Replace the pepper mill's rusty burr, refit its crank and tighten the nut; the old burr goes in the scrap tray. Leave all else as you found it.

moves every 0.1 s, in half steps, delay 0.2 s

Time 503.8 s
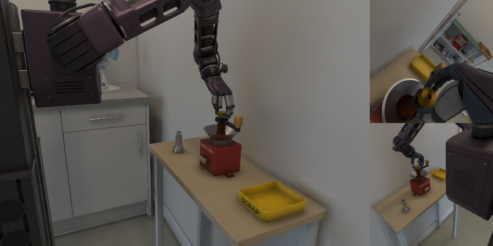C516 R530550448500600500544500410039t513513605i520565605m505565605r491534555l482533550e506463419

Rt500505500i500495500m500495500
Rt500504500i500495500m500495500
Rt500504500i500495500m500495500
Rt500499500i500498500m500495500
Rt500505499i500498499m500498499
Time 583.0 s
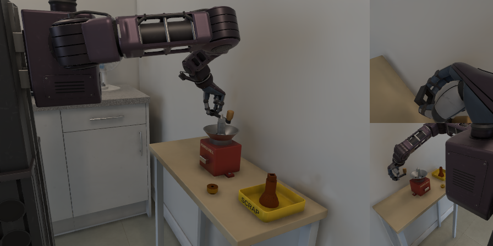C516 R527552481503600495582500557024t512520604i521556605m505557605r492533549l482533544e519486404

R507456396494516497500e483432420
R507472391494516497500r500501499l500501499e481452416
R505490405494514497500e487478424
R505508432496510499500e494500446
R504516463496506499500
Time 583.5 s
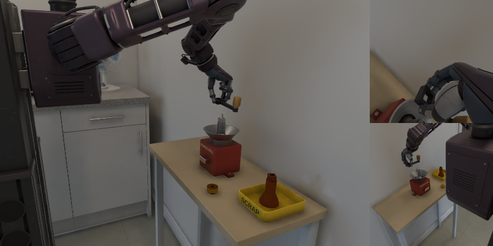C516 R529540455505600491589500545024t512520604i521556605m505557605r492535548l482535543e515472384

R499512486
hold
hold
hold
R501504501497512503500
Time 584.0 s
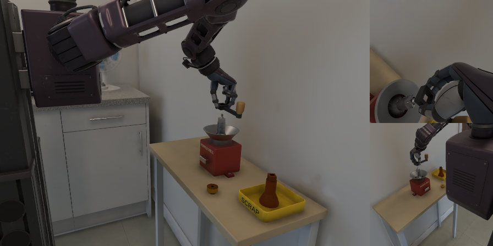C516 R530543448505599489591500542024t512520604i521556605m505557605r492535547l482535543e515473380

R503510500496522507500e500490524
R504514501495528509500e498482533
R504514501495530509500e500490530
R503522500496522507500t505534485i496481493r499501499e504506522
R501528499499512504500e506514514
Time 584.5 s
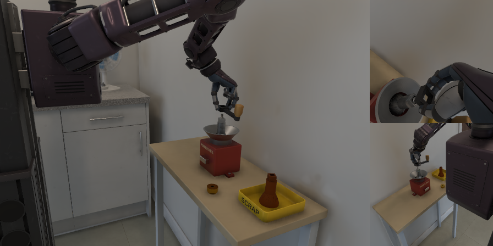C516 R531545448498599487596506527024t512520604i521556605m505557605r492535547l482535543e515471386

R500524500e505512510
R499514501
R496506502
hold
R495502503
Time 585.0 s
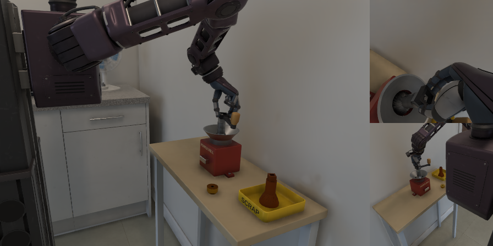C516 R531551448494599486598509519024t513520604i520556605m505557605r491536547l482535543e516474388

R495502503
R492502503
R490502505499500499500
R490502505497500497500
R495502503495500493500
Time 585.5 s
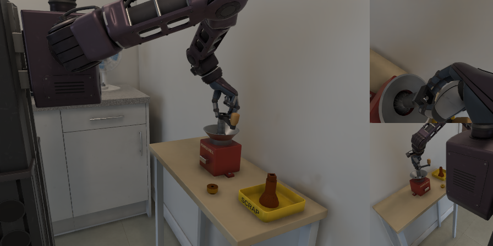C516 R531551448494599486598509519024t512520604i520556605m505557605r491536547l482535542e516474389

R496502502494500492500e498492517
R496502502494500492500
R499500501497500495500e496490513
hold
hold
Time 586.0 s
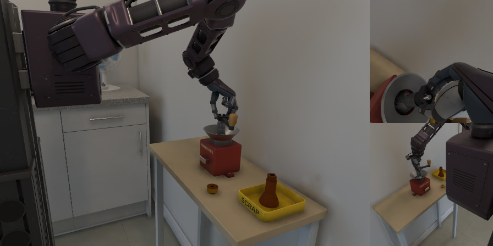C516 R530552448499598483598504519024t513520604i520557605m505557605r491536547l482535542e516473393

hold
R496500502497500495500e498494514
R496504502494500489500e494488527
R496508504492500490500
R496508502495500493500e496492523
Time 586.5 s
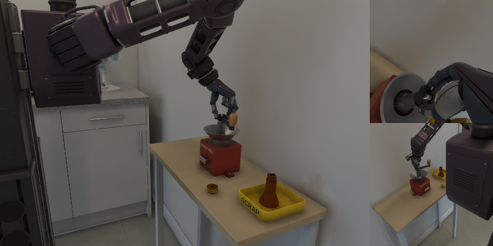C516 R530552448502598482598502519024t513520604i520557605m505557605r491536547l482535542e515471396

R497506500e496492513
R497504500
hold
hold
Rt502526491i498485496m500488495
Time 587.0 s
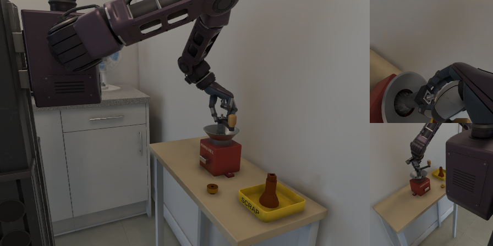C516 R530554448506598479598498519024t513520604i520557605m505557605r491536547l482535542e515470399

R499500501500498500500t500509498i499495499m500496499
R499500501500496500500t500499500i500501500m500501500
R497494500500496500500t500497500i500503500m500503500
R497468500500496500500t500496500i500505500m500505500
R497442500500494500500t500490500i500511500m500511500r500499503l500499503
R496434496500482500500t500492500i500508500m500508500
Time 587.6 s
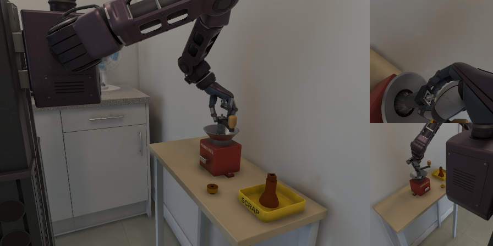C516 R530553448506598480598498521029t513517604i520559605m505559605r491536547l482535542e514469397

R492442488501468501500t500496500m500504500r500498506l501498505e481464440
R490456475503462503500r500499503l500499502
R485468463502462504500t500501500l501498503e488498403
R483482453502462504500r500500502e494530387
R483492447504460504500r500501503e491554379
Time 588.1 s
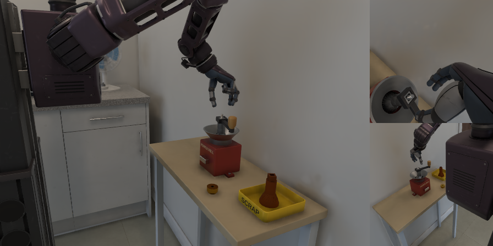C516 R529539444509598483590499543045t513510605i520568606m505567605r491534552l482533547e510462380

R481498443504460504500r500500502l500500501e482566374
R481500440503462503500r500500502e471572380
R480502436502462504500l500501501e457574381
R479508433503460505500e441574386
R479522427503460505500e429582391
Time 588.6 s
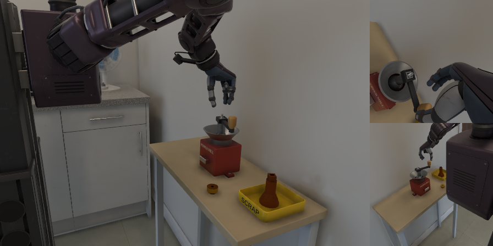C516 R525538430511599489570500571044t513511605i520568606m505567605r491534555l482532549e504478349

R478540426503462505500e424588408
R481566437503466505500
R488590454505470507500
R494604476503478508500
R500610492503486508500
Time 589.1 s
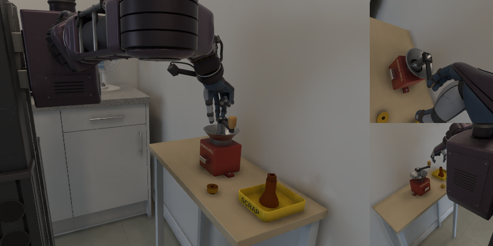C516 R520546414509600496546500589044t513511605i520568606m505567605r491534556l482533550e490495331

R500614500502492507500
R499608501502498507500
R499588501500500506500
R499564501502502504500e512530514
R499536501e502528504
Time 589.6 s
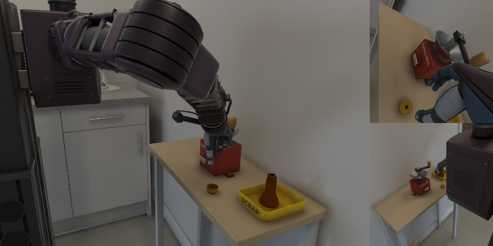C516 R520576410501600500535500594044t513511605i520568606m505567605r491534556l482533550e494502333

R497512500
hold
hold
hold
hold
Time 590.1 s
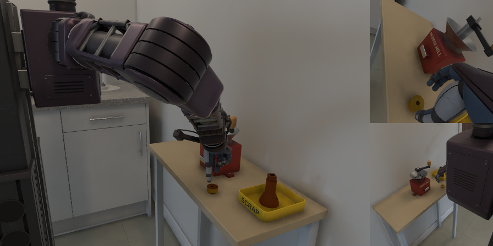C516 R519583410500600501536499593044t513511605i520568606m505567605r491534556l482533550e494505334

R503526503
R506552503
R503558503
R500546503
R499526501
hold
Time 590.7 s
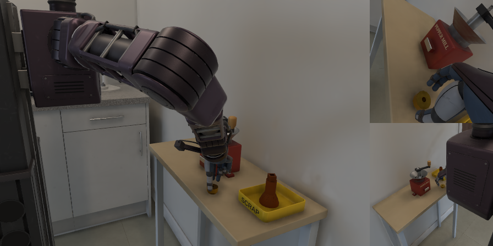C516 R520592410500600500536500593044t513511605i520568606m505567605r491534556l482533550e497510337

hold
hold
R499500501t500505500i500495500m501495500
hold
Rt500505500i500495500m500495500
Rt500504500i500494500m500495500
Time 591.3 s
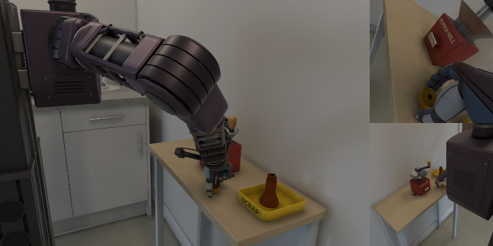C516 R520594410500600500536500593040t513513605i520566606m505565605r491534556l482533550e497510338

Rt500504500i500494500m500495500
Rt500504500i500494500m500495500
Rt500505500i500494500m500495500
Rt500502500i500498500m500499500
Rt501511497i499495498m500496498r500500499l500500499
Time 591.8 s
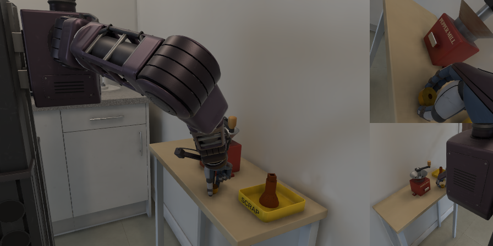C516 R520594410500600500536500593028t513517605i520558606m505558605r491534556l482533550e497510338

Rt502520494i499492497m499493496r500500497l501500498
Rt502525492i498488496m499489496
Rt502523493l501501498
R499488501500498500500i498487496m500488496r500500498l501500498
R499468501500494500500r500500498l500500498
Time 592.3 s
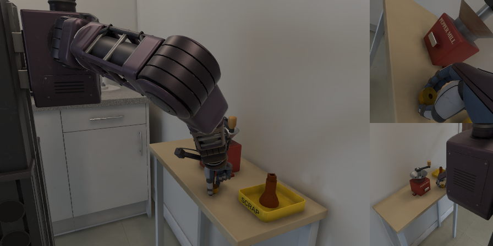C516 R520594410500600500536500593025t513520604i520557605m505557605r491534553l482533548e497510338

R499446501497484500500t502523493r500500498l500500498e492470488
R499432501497474500500e486470482
R499422501500466500500r500500498l500500498e483474482
R497418503501462501500
R497418506501460501500
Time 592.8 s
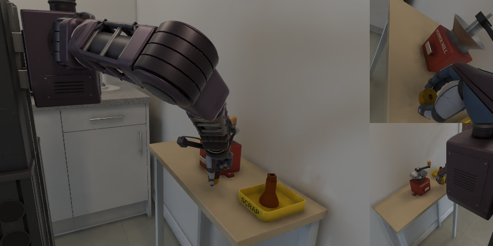C516 R521583410500600499523501597024t513519604i520556605m505557605r492534551l482533545e495504335

R499420507500460500500r500501498l500501499
R499418510500460500500
R501420514500462500500
R504422520500462500500
R506424527500462500500
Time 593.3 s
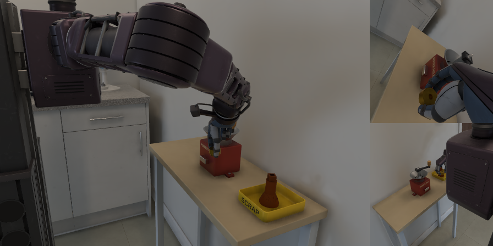C516 R521562411500600500489500599024t513519604i520556605m505557605r492535548l482534543e494500334

R507426534499462501500
R508434542499462501500e544472550
R511440553500462500500e546466557
R513448560500462500500e549464571
R515458567500462500500e548470578
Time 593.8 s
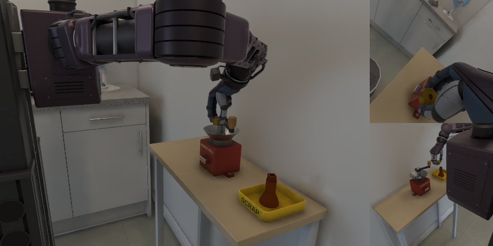C516 R523543419500600500456500590024t513519604i520556605m505557605r492535548l482534543e504493345

R515472573500462500500
R517482577500462500500
R518490578499464499500t501524493i499488497r500501499l500501499
R515506570499464499500e531496597
R512530559501464499500e522500587
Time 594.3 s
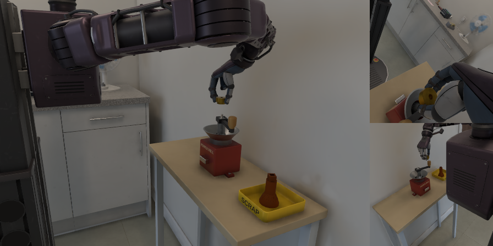C516 R527535437499600500428499570024t513519604i520556605m505557605r492535548l482534543e516488368

R506546541501468499500e513508566
R501548520500478500500e508512542
R499534504500488500500
hold
R497502500
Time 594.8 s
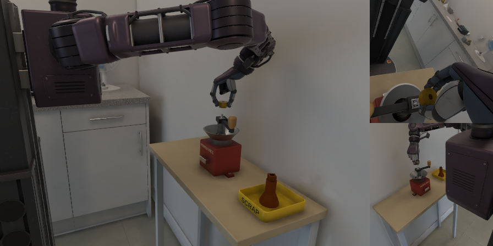C516 R530544448499600500413499549024t512519604i521556605m505557605r492536547l482535542e520490384

R497498503500500497500
hold
Rt504524492
R497500500500500500500
R497506500
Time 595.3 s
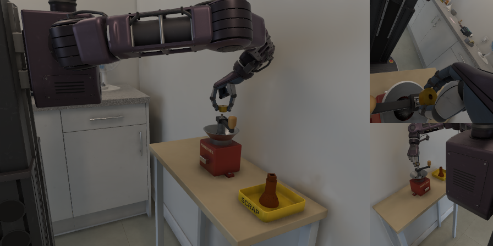C516 R530545448500600500412500548024t512519604i521556605m505557605r492536547l482535542e520490384

R496514502
R496518502
R496516502
hold
hold
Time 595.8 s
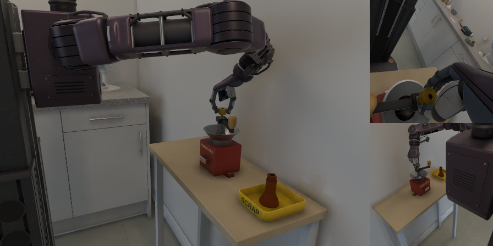C516 R530548448500600500412500548024t513520604i521556606m505557605r492536547l482535542e520492384

hold
R499498499500546500500e494488462
R500498500500592500500
R499498499500616500500i497487496e477468415
R499498499500616500500
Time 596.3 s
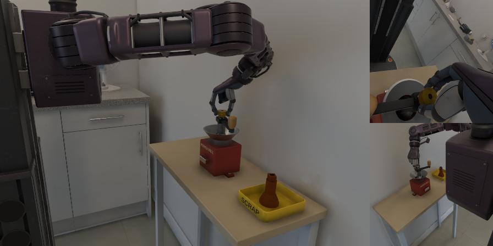C516 R530549448500600500424500565024t513520604i521556606m505557605r492536547l482535542e519490377

R497498500501602499500
R499498501501586499500e477424487
R499498501501578499500
R497498500500566500500e475402542
R497498500499552501500e483442528
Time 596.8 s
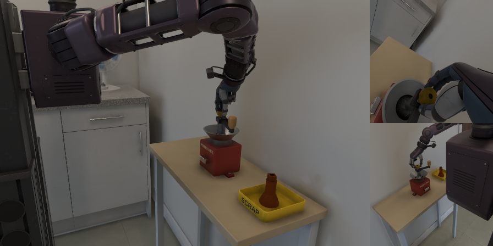C516 R530549448500600500502500600024t513520604i521557606m505557605r492536547l482535542e513473370

R497498500500544503500e496490502
R497498500500544500500e507526480
R497498500501544499500e511544475
R497498500500560500500e516556482
R497498500500590500500
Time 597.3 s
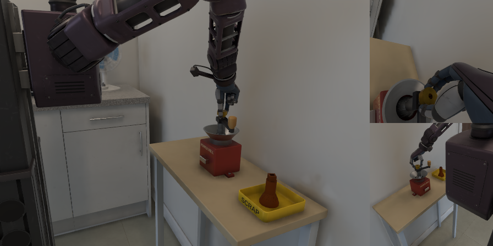C516 R530549448500600500545500589024t512520604i521557606m505557605r492536547l482535542e512471370

R499498501500612500500
R497498503499618499500e519498584
R496498502500618500500e505462614
R496498502500620500500e485432637
R496498502499620499500e464424648
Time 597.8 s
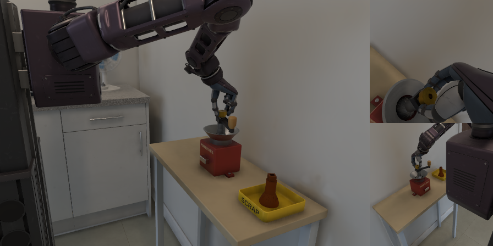C516 R530549448499600500597501526024t512520604i521557606m505557605r492536547l482535542e516474384

R497496500497620500500t505522492e455440637
R497496500499620499500e463472610
R497496500500620500500e468492592
R497496503500594500500e474498568
R497496503500550500500
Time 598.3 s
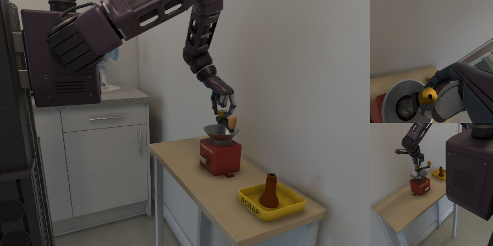C516 R530549448501600500571500429024t513520604i521556606m505557605r492536547l482535542e508463415

R497496503501516501500
hold
hold
R497498503500496500500t502512497i498493498m500494498
R497498503500488500500t499500500i500499500m500499500
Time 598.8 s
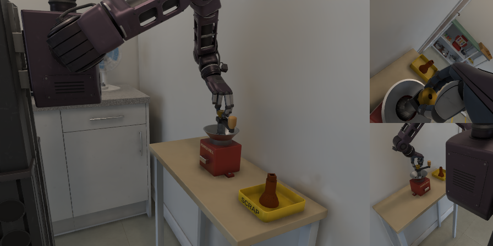C516 R530549448500600500545500411024t513520604i520556606m505556605r492536547l482535542e506463419

R499498501500450500500t500498500i500502500m500502500
R499498501500410500500t500496500i500504500m500504500
R496498502500388500500t500493500i500509500m500508500r500500501l500500501e517488427
R494498500500384500500m500507500r500497503l501498504e528504406
R497500500500384500500t500498500i500504500m500504500r500498505l500499503e535524383
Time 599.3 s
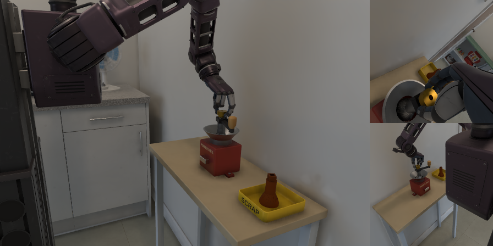C516 R530549448500600500578500438031t513516604i520559606m505560605r492536547l482535542e507460411

R497500500500384500500r500499503l501498505e539552363
R499500501500384500500t500502500r500500502e536580347
R500500500501384499500r500500502l500499503e520594349
R500500500500384500500e503584368
R499500499500388500500r500500502l500500501
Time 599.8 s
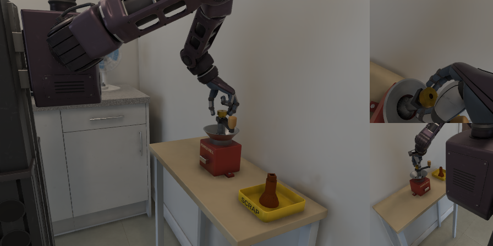C516 R529549448499600499593501536040t513513604i520565606m505565606r492534552l482533548e515474378

R500500500501404501500r500500502l500500501
R500498503503420500500
R502498504503430500500e498510487
R503498503500430500500r500500501e506544484
R500500500500424500500
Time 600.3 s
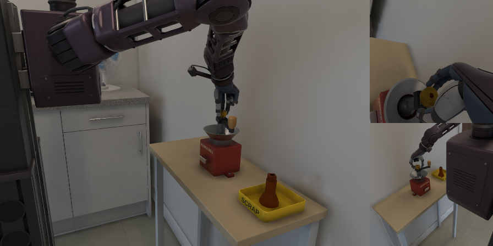C516 R529549448500600500533500594039t513513604i520565606m505565606r492533555l482533550e513479366

R497500500500418500500
R496500502500408500500
R497498503500394500500
R497498503501384499500e525534577
R497500503503384500500e522510592
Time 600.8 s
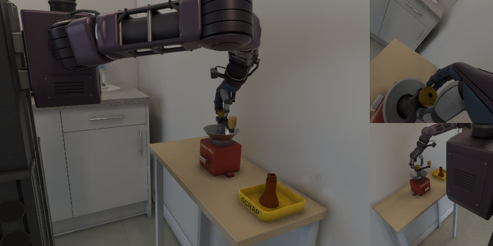C516 R530549448500600499462501593039t513513604i520565606m505565606r492533555l482533550e517493370

R496500502500416500500
R496498502499460499500e505494537
R496498499499490499500
hold
hold
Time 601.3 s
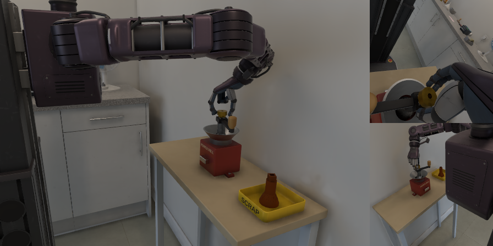C516 R530549449500600500412499548039t513513604i520565606m505565606r492533555l482533550e520495383

hold
hold
R497500503
hold
hold
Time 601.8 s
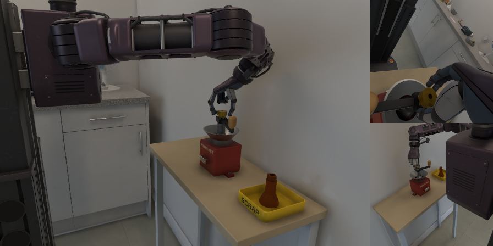C516 R530549448500600500412500548039t513513604i520565606m505565606r492533555l482533550e520494384

Rt500502501i500496500m500497500
Rt500505501i500494500m500495500
Rt500505500i500493500m500495500
Rt500506500i500493500m500495500
Rt500506500i500493500m500495500
Rt500501500i499498500m500494500
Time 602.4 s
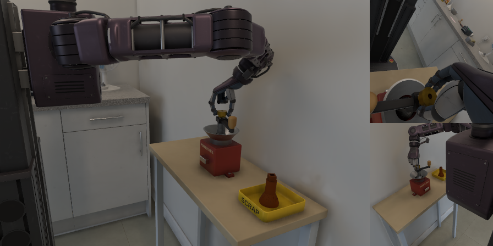C516 R530549449500600500412500548029t513518605i520558606m505560606r492533555l482533550e520494384

Rt500503499i499496499m500499499
Rt500513497i499491498m500496498r500501499l501500499
Rt501523493i499487496m500492496r500500498l501500498
Rt502527491i498485495m500489496r500500497
Rl501500498
R497498500500532500500m500489496r500500498l501500498
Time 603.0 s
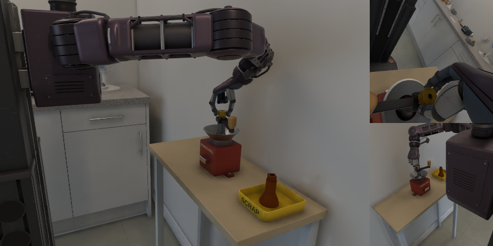C516 R530549448500600500412500548024t513520605i521557606m505557605r492534553l482533548e520494384

R497500500500578500500r500500498e488482435
R497498500500608497500r500500498l500500498
R497498500501616499500
R499498501501606499500t505525492r500500498l500500498e476452446
R499498501501588501500
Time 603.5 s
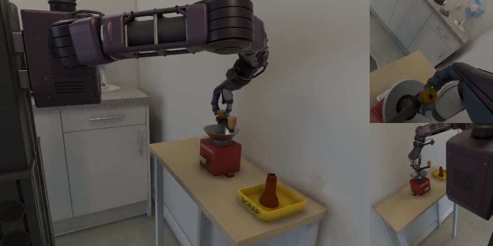C516 R530549448501600499460501591024t510520604i521556606m505557605r492533551l483533545e517490370

R499500501500576500500
R499500501500570500500t506525492r499501498l500501499
R496498502500564500500e488444516
R496500502501560501500t506519494i497488496m500492497e496486499
R496500502501560501500t506520494m500491497r500501499l500501499e505526488
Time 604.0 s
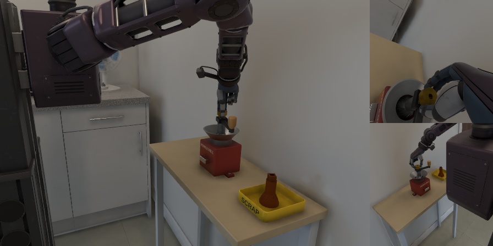C516 R530549448500600499526500597024t511520605i521556606m505557605r492534548l482533544e512474369

R497498500500570500500t507523493i497487496m500490496
R499498501499594499500t506525492i497485496m499488496r500501499
R497498503500612500500r500501500l500501500
R497498503500618500500i498484495m500489496e519496584
R497500503500620500500r500501500e506458616
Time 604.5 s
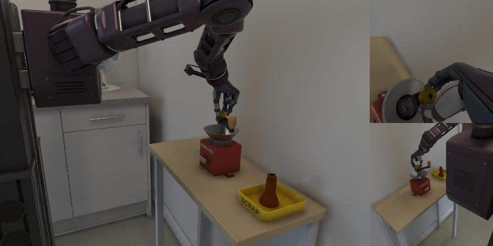C516 R530549448499600500583500556024t513520605i520557606m504557605r492535547l482535543e515479372

R496498504499620499500e488428639
R495498503497618500500e468422646
R496498502497620500500e454432641
R497498503499622499500e457462620
R497498503499622499500e468490595
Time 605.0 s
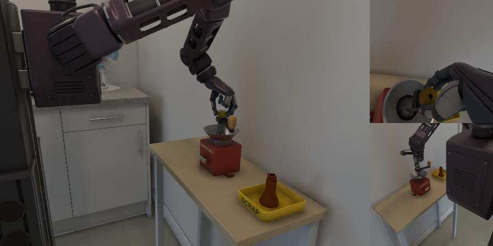C516 R530549448499600501591501458023t512520605i521556606m505557605r492536547l482535543e511464405

R497498503500598500500
R496498504499554501500e495510530
Rt507525491
hold
hold
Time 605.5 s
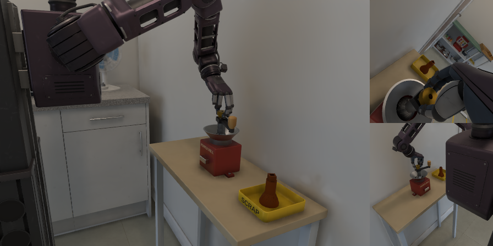C516 R530549448501600500545500411023t512520605i521556606m505557605r492536547l482535543e507464418

R497498503500498500500t505521494i497488496m500491497
R497498503500488500500t502508499i499495499m500497499
R497498503499450501500t499499500i500501500m500501500
R499500504499410501500t499497500i500503500m500503500
R496500502500388503500t499496500i500505500m500505500e509482436
